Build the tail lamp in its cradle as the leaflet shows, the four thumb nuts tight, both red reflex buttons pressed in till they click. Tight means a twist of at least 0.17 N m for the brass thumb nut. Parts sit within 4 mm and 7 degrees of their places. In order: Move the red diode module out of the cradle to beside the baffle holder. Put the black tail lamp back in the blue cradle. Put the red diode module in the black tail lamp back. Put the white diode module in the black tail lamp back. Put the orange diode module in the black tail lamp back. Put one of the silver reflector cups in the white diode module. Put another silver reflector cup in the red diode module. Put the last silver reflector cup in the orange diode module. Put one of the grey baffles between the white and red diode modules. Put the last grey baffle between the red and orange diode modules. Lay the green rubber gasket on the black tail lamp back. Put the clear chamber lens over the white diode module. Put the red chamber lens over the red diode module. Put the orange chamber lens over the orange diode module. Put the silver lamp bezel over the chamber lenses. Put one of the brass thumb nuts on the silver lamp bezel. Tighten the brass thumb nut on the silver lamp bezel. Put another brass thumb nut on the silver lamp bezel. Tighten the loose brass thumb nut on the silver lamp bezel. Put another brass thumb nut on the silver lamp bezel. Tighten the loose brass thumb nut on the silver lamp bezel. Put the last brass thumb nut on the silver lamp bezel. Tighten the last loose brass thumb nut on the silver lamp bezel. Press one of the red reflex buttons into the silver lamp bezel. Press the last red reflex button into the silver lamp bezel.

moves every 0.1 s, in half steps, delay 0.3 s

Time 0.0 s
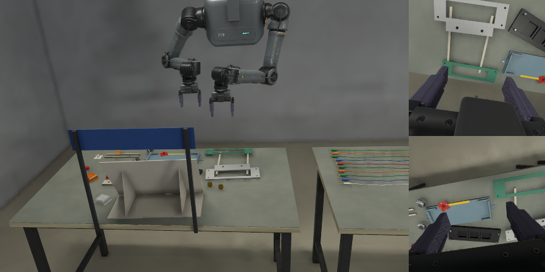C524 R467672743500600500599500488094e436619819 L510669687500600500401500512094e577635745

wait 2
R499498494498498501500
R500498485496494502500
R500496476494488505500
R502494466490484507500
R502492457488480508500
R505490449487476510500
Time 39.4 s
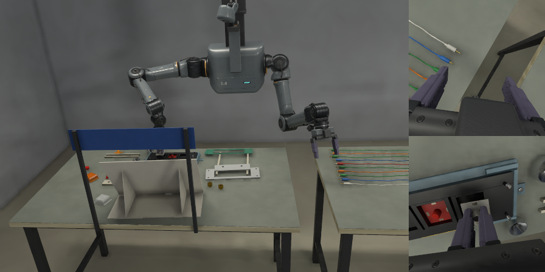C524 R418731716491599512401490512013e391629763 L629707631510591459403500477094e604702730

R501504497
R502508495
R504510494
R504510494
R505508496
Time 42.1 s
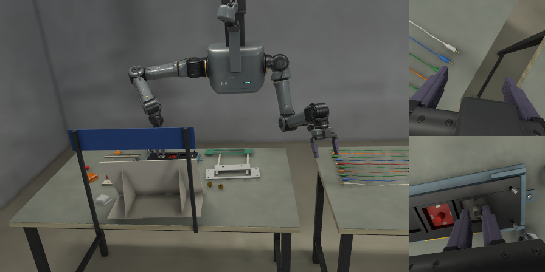C524 R418729716500600500401500513021e390628776 L629707630510591459403500477094e604701730

R392492553491520500500
R389500552491520500500e519500588
R391500551492520502500e520502577
R393500550492520502500e522502565
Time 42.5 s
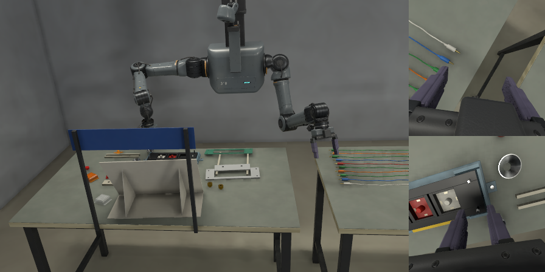C524 R399722725499600494403501525049e392626796 L629707631510591459403500477094e604701729

R392500553491520500500e517500550
R391500551489520501500e514500540
R391500551489518501500e512502530
R399504547491518500500e507500514
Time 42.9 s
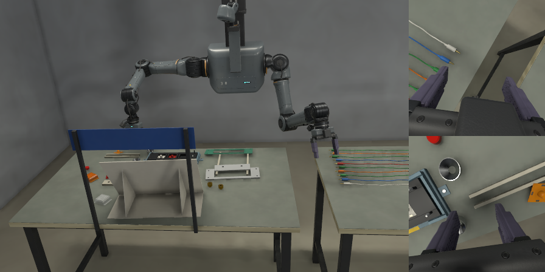C524 R375722736498599488408503539060e396626810 L629707631510591459403500477094e604701730

R415518540493516499500e499502498
R437528530494512501500e495508494
R468532513
R493526503
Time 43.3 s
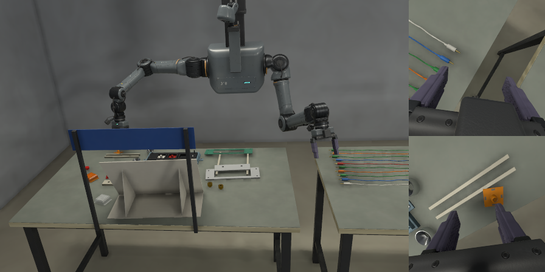C524 R353724747497598481414507551060e397627813 L629707631510591459403500477094e604701729

R500514500
hold
hold
hold
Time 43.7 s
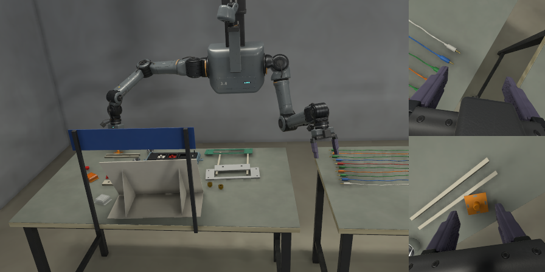C524 R349729749496598480415507553060e396628812 L629707631510591459403500477094e604702729

R501510497498500496467
R500522496497500495500
R499534494
R498540492499498498500
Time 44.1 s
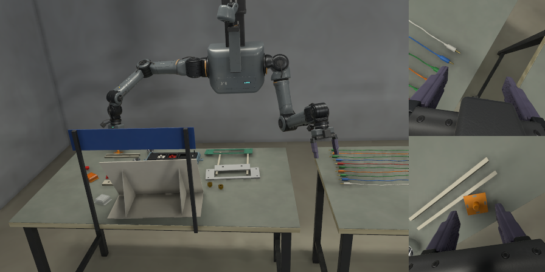C524 R349730749497598480415508553060e396628811 L629707631510591459403500477094e604702729

R499534494
R500520496
R501510497
hold
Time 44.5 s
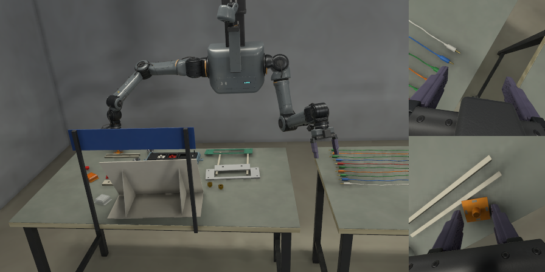C524 R348738747499598479415510552034e394629806 L629707631510591459403500477094e604702729

hold
R500498500500500500480
hold
hold
hold
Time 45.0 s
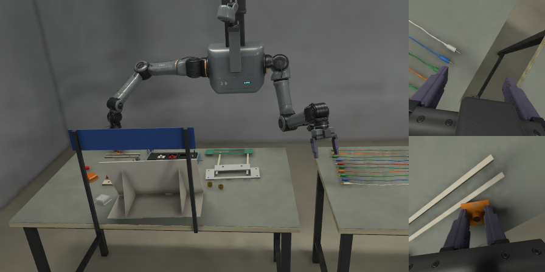C524 R349739747499598479415510552027e394629805 L629707631510591459403500477094e604702729

hold
hold
hold
hold
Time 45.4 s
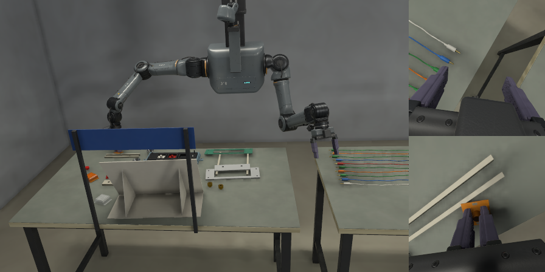C524 R349739747499598479415510552013e394629805 L629707631510591459403500477094e604702729

R500486500
R500466500
R508440498e510494531
R523420492502498499500e515494537
R561434478505492502500e513496533
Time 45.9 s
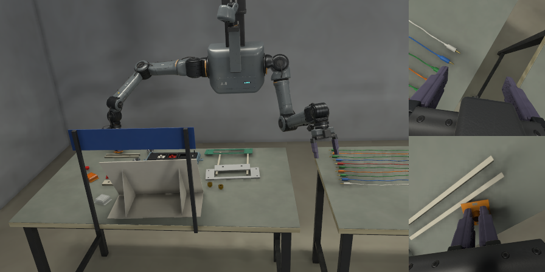C524 R349736747499598479415510552013e395628807 L629707631510591459403500477094e604702729

R598460468509488505500
R616482461511486506500
R619496462512486503500
R620500459512486503500e487502467
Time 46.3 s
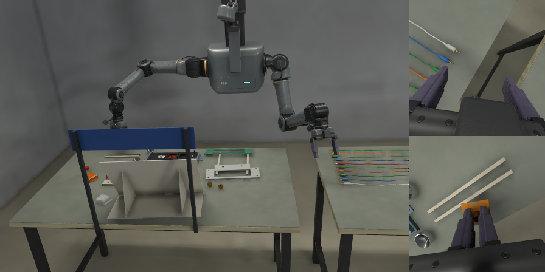C524 R361722742497598482412506548013e398627815 L629707631510591459403500477094e604701730

R618502460512486503500e482506451
R620502459512484503500e478502433
R621500461512484503500e477502418
R618500460512486501500
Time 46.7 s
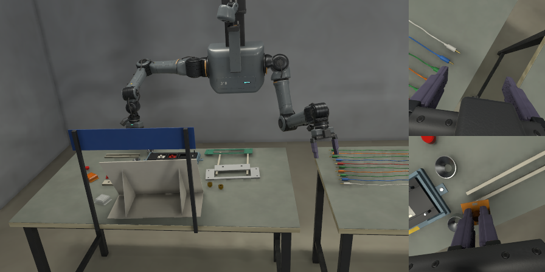C524 R388721734495599491408499538013e395627808 L629707631510591459403500477094e604701730

R618500460512486501500
R621500461514486502500
R621500461514486502500
R621500461513486500500e519498343
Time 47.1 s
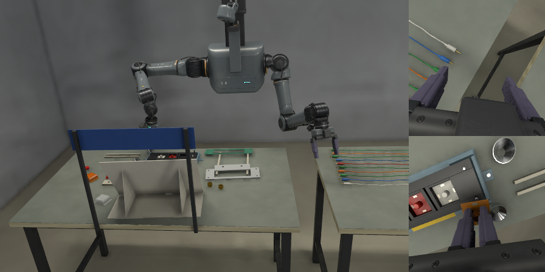C524 R414721725493600499404494527013e390627787 L629707631510591459403500477094e604701730

R617504463513486500500e537486339
R598520468510488502500e551476353 Le502500499
R574538474507490501500e551486383
R541540488e536502435
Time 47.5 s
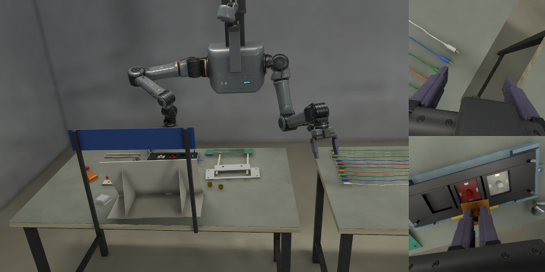C524 R441722716491599509402490516013e394626752 L629707631510591459403500477094e604701730

R512534497
R498520501
hold
hold
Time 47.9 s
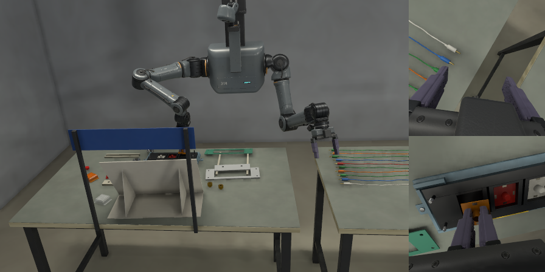C524 R451730712490599512401489511013e402625735 L629707631510591459403500477094e605701730

hold
R500500500
R501504497
R504506494
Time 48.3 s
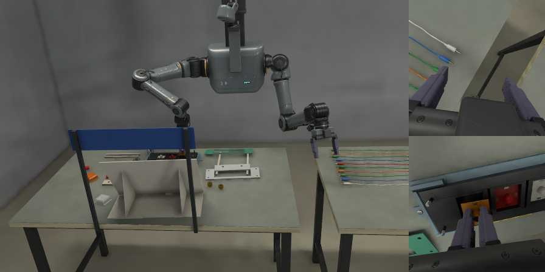C524 R451730712491599512401489511013e402626735 L629707631510591459403500477094e605701730

R506508493
R504508494
R505510496
R505510496
R505508496499500498500
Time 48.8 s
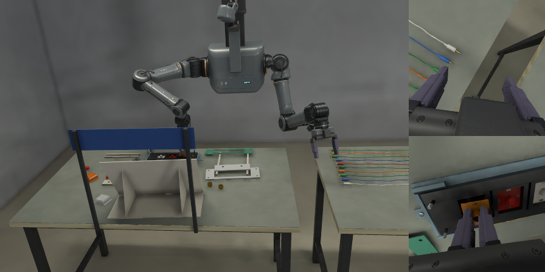C524 R452732711491599512401489511013e403627733 L629707631510591459403500477094e605701730

R501508497493500494500
R500508500489500490500
R498508501485500487500
R498508501486500489500
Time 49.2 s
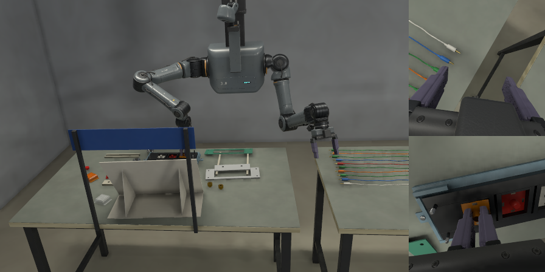C524 R453734710492599511401490511013e403628734 L629707630510591459403500477094e605701730

R498508501492500493500
R501508502
R500506500
hold
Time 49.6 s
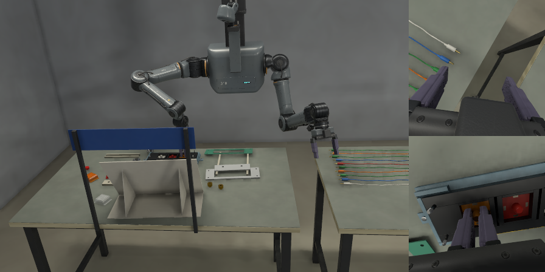C524 R452736711499600501401499512013e398629743 L629707631510591459403500477094e605701730

hold
R500500500500500500514
R500500500500500500508
hold
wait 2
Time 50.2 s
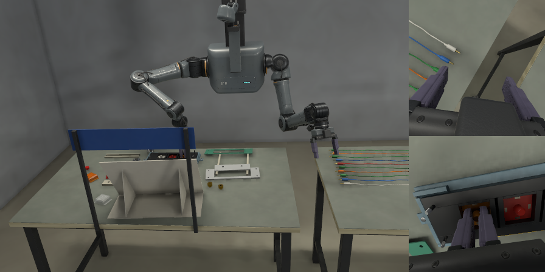C524 R452737711501600501401500511013e398629743 L629707631510591459403500477094e605701730

hold
hold
hold
R500492500
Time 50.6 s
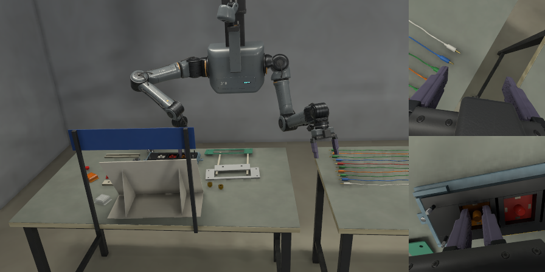C524 R452737711500600501401500511021e398629743 L629707631510591459403500477094e605701730

R500480500
R491458500
R478432499
R447436500501500502540
R407462499501500502540
